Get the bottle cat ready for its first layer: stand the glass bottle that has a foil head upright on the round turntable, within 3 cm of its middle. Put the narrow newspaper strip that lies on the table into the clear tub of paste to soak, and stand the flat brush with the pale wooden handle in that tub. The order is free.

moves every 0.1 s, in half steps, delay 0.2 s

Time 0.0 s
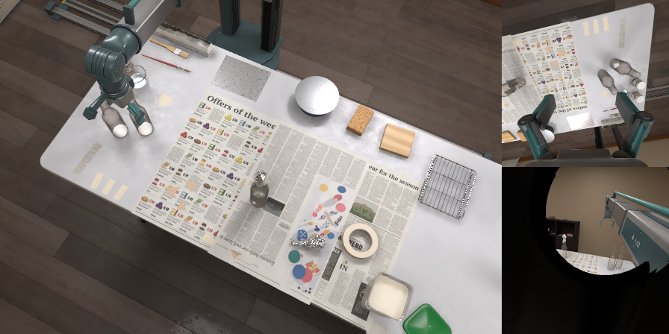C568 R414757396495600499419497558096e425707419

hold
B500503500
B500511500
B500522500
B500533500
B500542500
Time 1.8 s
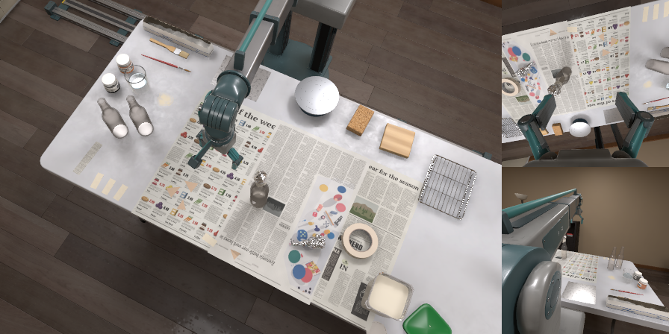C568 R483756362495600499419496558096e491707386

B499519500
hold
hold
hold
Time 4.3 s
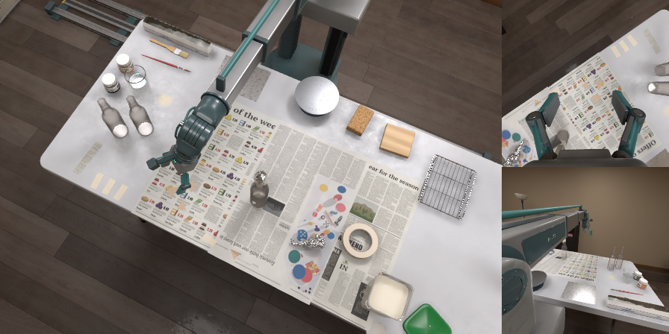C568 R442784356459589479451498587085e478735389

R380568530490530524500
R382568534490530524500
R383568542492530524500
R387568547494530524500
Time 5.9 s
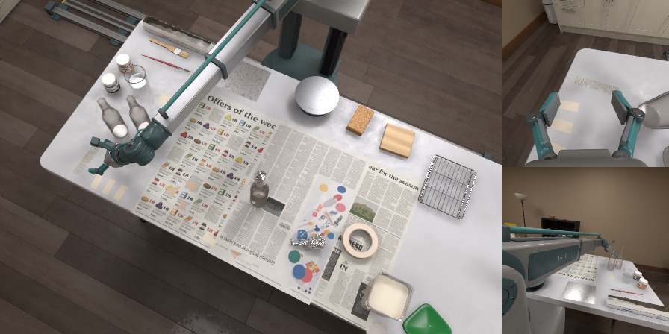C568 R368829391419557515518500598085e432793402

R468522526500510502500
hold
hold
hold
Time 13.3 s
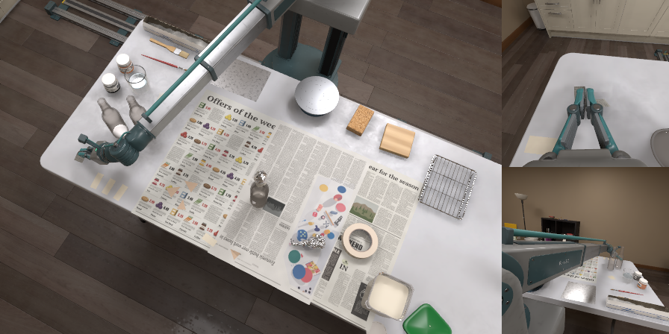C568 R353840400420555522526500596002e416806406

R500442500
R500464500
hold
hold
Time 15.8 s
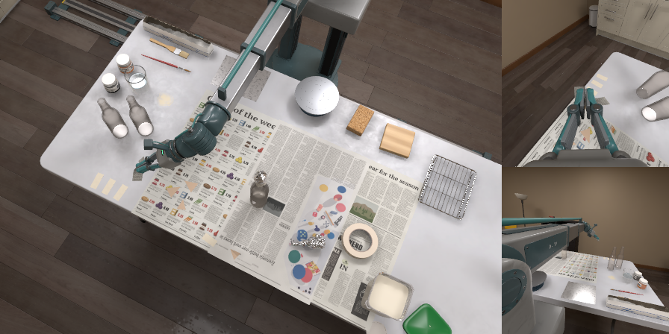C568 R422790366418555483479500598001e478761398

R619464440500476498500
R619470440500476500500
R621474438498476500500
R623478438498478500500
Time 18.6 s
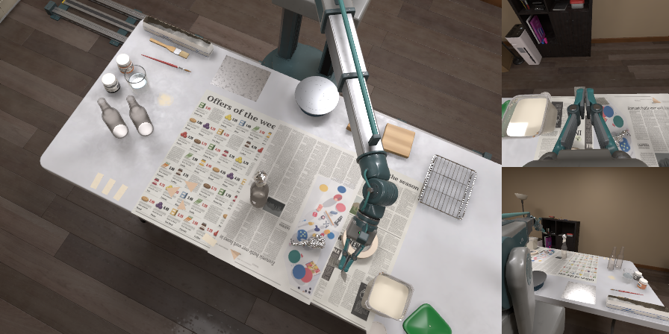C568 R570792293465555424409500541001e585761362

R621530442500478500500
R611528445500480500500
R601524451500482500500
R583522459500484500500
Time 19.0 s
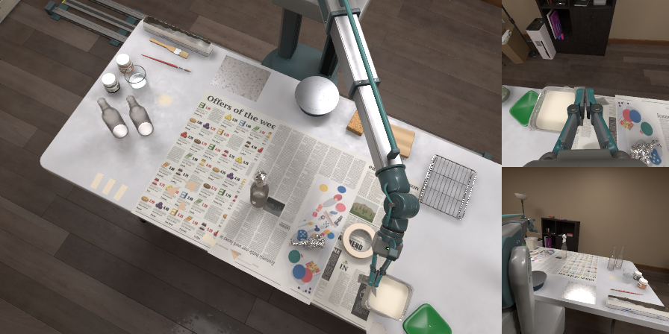C568 R590797283476555420404500529001e598765354

R566516469500486500500
R540510481
hold
hold
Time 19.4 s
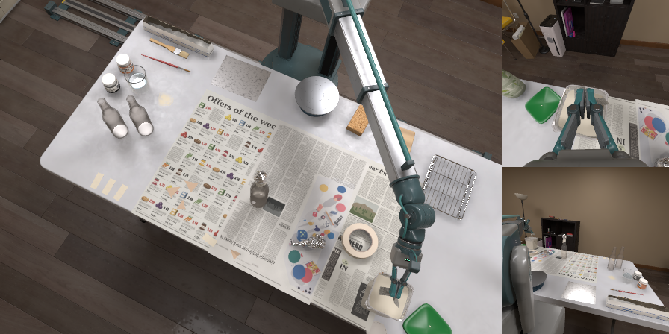C568 R604800276483555418402500521001e608769347

hold
R500500500
hold
R500510500
R500528500
R500544498
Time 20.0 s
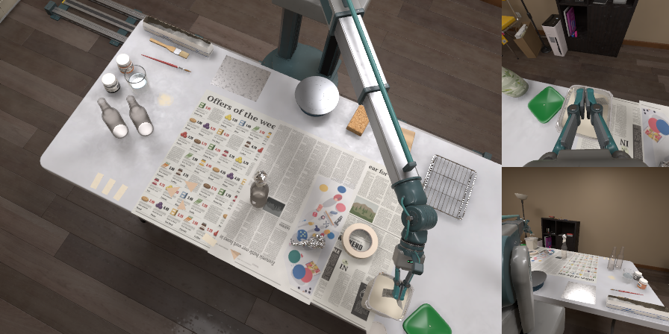C568 R606801275484555418402500520001e610769346

R502556496
R500556496
R500550496
R500534498
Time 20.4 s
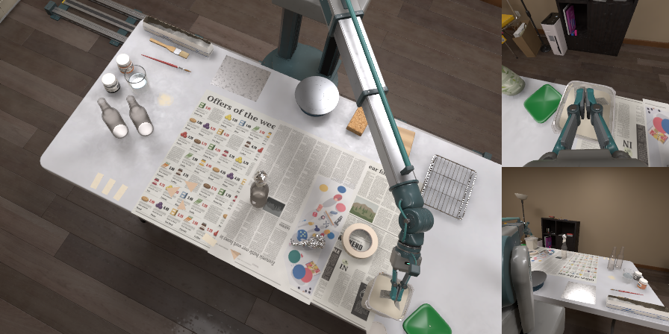C568 R606808275483555418402500520001e610775346

R500518500
R500508500
hold
hold
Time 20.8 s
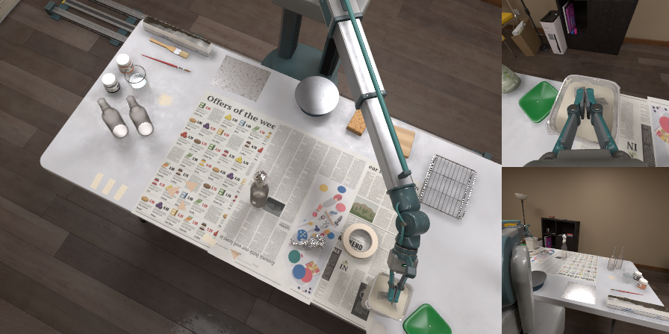C568 R606814275483555418402500520001e610781346

R500500500500498500538
hold
hold
hold
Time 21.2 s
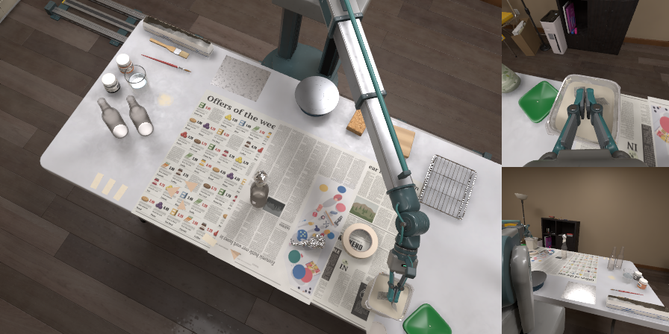C568 R606814275484555418402500519001e610781345

hold
hold
hold
hold
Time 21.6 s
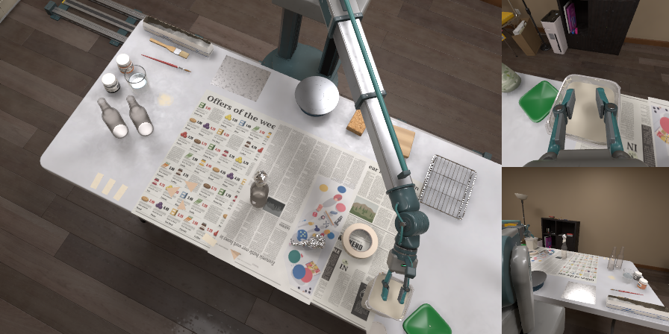C568 R606814275484555418402500519040e609781346

hold
hold
hold
hold
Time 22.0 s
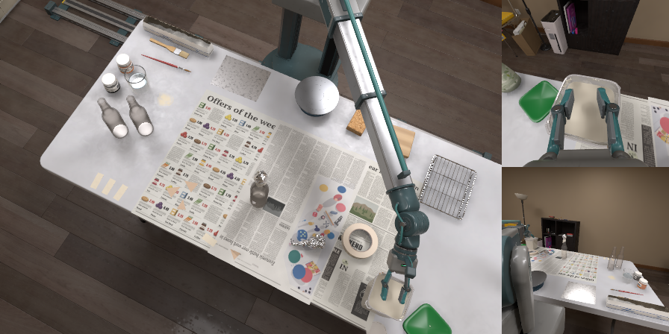C568 R606814275484555418402500519040e609781346

R502476508
R500450520500502500500
R481428542500506500500
R459422559500510498500
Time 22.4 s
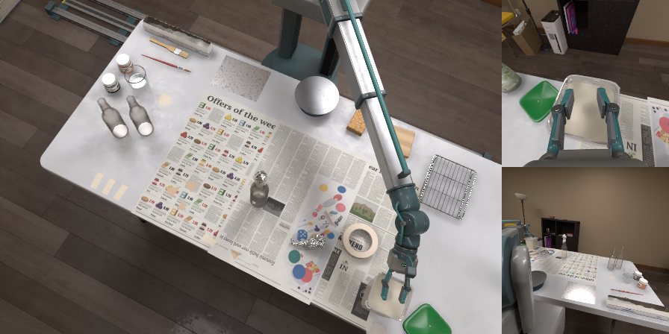C568 R606812275484555418402500519040e609780346

R433430575502516498500
R415442585502520498500
R403450589504522500500
R399454591504522500500
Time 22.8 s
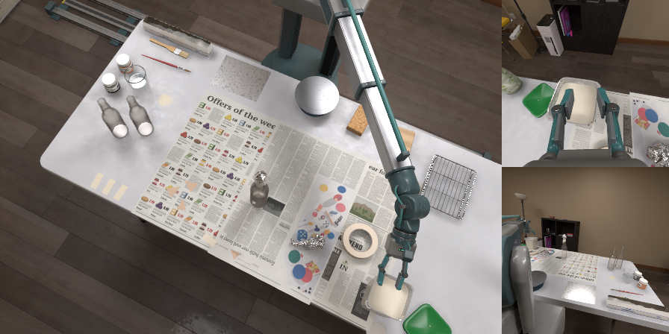C568 R599800285479556420403501525040e606769354

R401454591502522500500
R399454593502524500500
R399456593502524500500
R399456593504524498497
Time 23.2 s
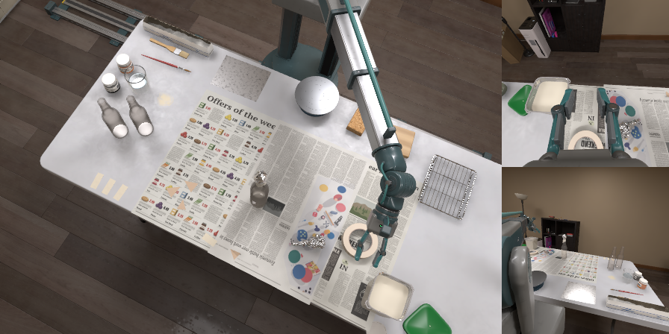C568 R581791301470557424407500537040e596761367

R399454593502524498500
R399456593502522498500
R401456593502522500500
R399456593504522500500
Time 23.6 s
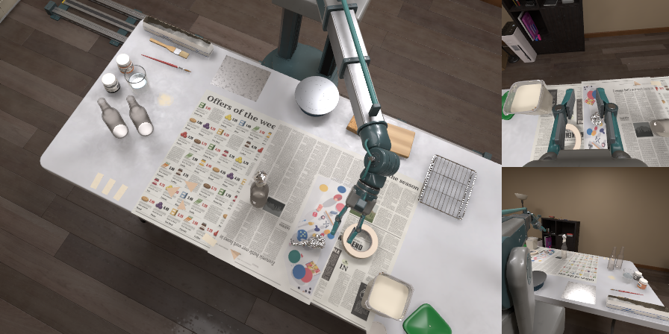C568 R564784317460559430413501550037e585753380

R399458593504524500500
R399458593504524498500
R401462597502524498500
R401466599502524498497
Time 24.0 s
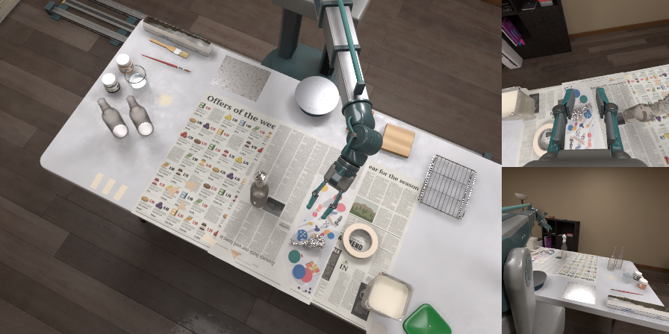C568 R547776333452560436421500561037e574746392

R403468601502522498500
R401472601502522498500
R403476603502522498500
R403480605502524500500
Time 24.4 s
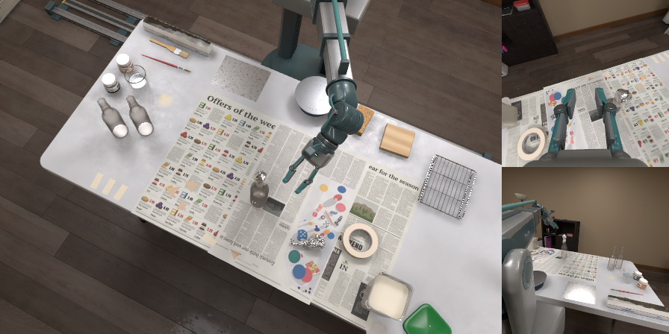C568 R530770349445562444429501571034e563740404

R407484607502524500500
R407486609502524498500
R407488611502524498500
R409492611502524498500
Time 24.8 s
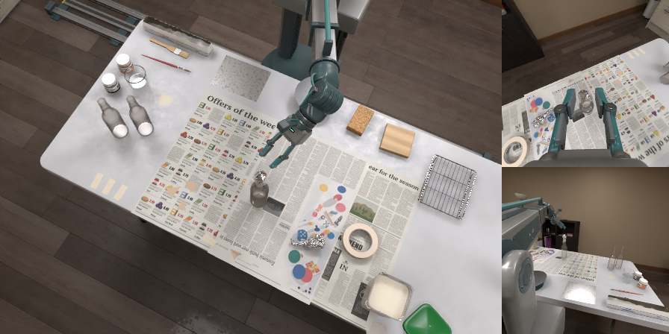C568 R513767367438563452439500579034e552737417

R411496611502522498500
R411498613502522498500
R411500613502522498500
R411502613502524498500
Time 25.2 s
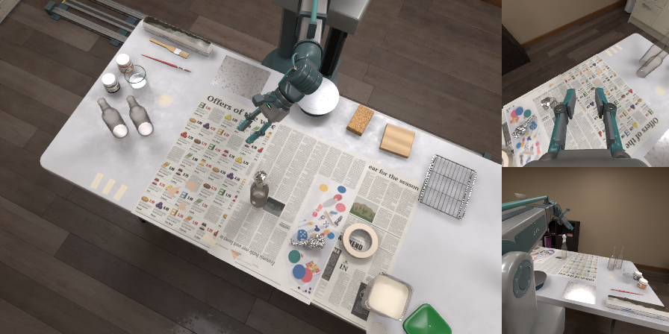C568 R498766386434564461450501587034e541735430

R413506613502524498500
R414510615502524498500
R416516615502524498500
R416520615502524498500
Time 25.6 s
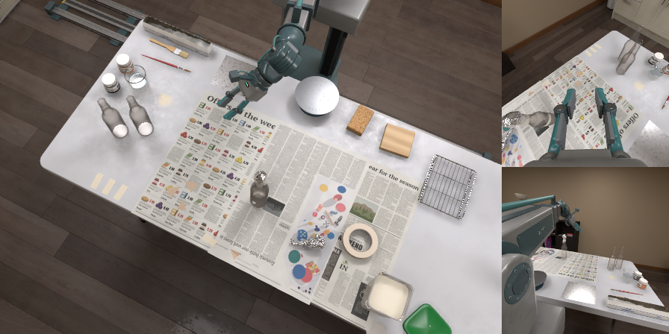C568 R482766406430565471462501593034e530735443

R418528615502522498500
R420532615502522498500
R424540615502522498500
R426544615500524498500
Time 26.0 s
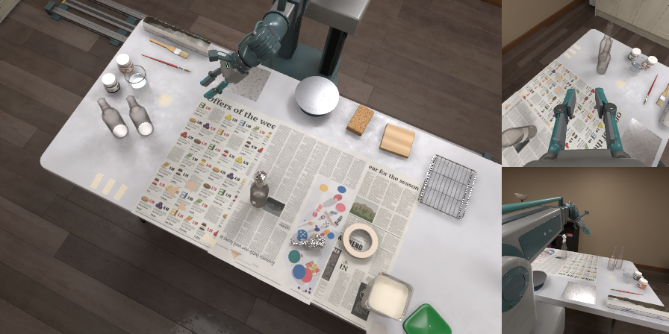C568 R468770425428567481475500597034e520738456

R428550615500524498500
R431554613500524498500
R435562611502524498500
R437566609502522498500
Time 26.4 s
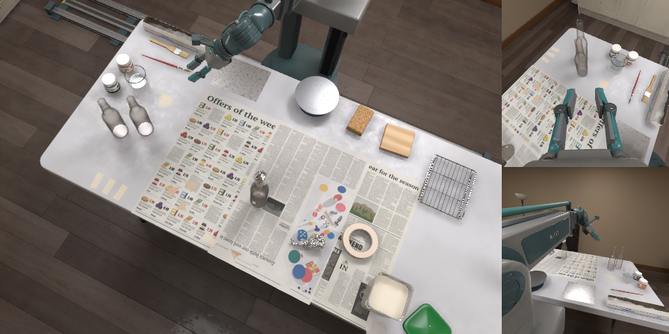C568 R455778445427568491488501599034e510744469

R441570609502522496500
R441570609500522496500
R443572609500524496500
R441572609500524498500
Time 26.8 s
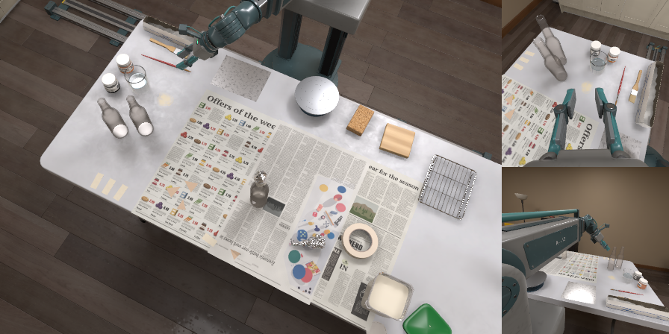C568 R444789464428569501501500600034e502752481

R441572607500524498500
R443572607500522498500
R443572607500522498500
R443572609500522496500
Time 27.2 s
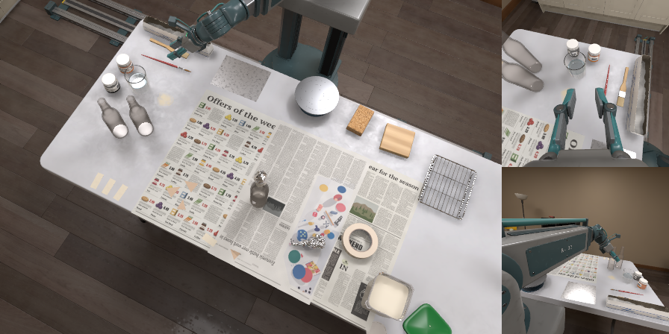C568 R434802482430570511515500599034e493761492

R441572609500524496500
R441572607500524496500
R443572607500522498500
R443572605500522498500
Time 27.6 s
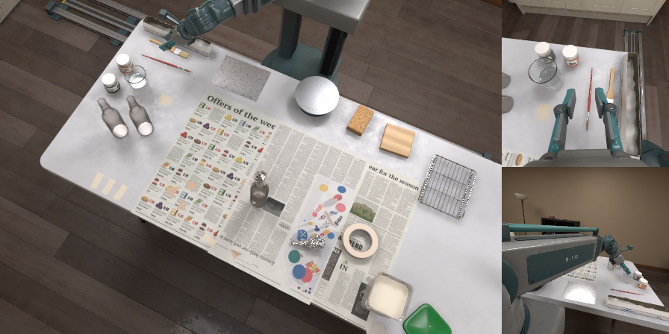C568 R424814501433572519528500596034e484771503

R447566599500520498500
R451560589500520498500
R459550573500516498500
R469538558500512498500
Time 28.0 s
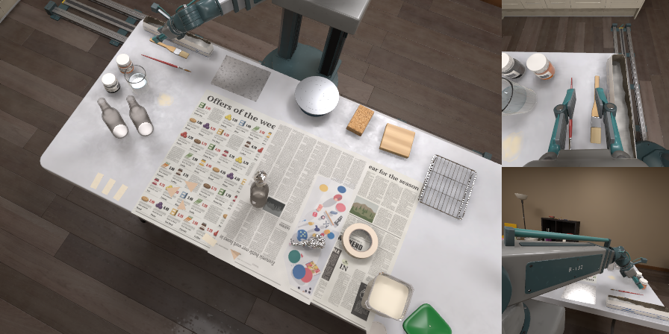C568 R414826518437573527540500592034e473780513

R482524536500508498500
R492510516500504500500
hold
hold
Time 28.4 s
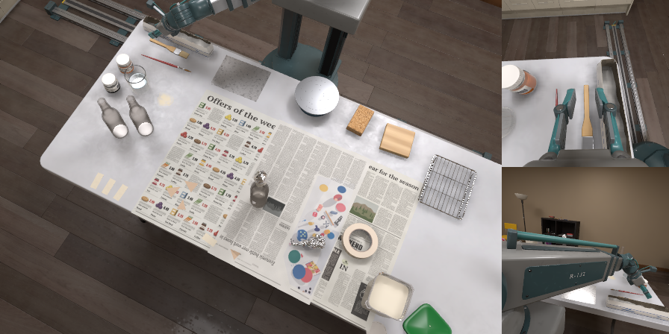C568 R409832528440574531546500589034e466786519

R490516504504506498500
R482532506508512496500
R472546506510516494500
R472552508512516494500
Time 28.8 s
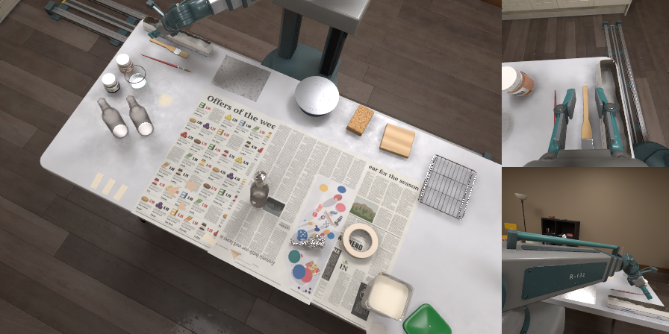C568 R408834528441573533548499588034e466787519

R480550506510512496500
R488546504506508498500
R496538502
R498532500
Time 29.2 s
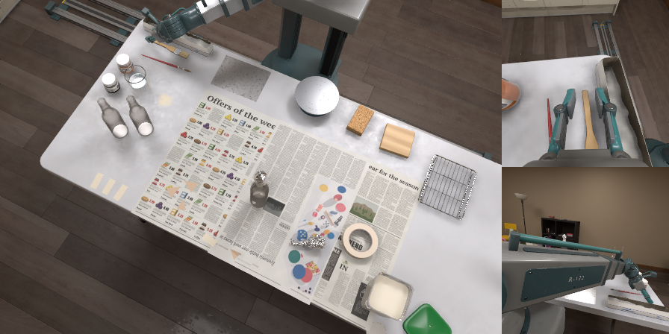C568 R404842529446572543555492583034e458794515

R500524498492500504500
R498516496484500508500
R498508496484500508500
hold
